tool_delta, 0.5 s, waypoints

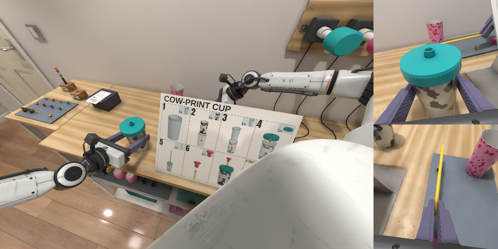R 79 433 495, -62 77 16, 24 -1 97, 7. L -204 430 362, 37 38 85, 92 0 -40, 78. Base. Head -35 46. Camera 1349, 0 72 70, 100 0 0

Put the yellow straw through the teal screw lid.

R618479455490498422493 L500500500500500500477 B500500500
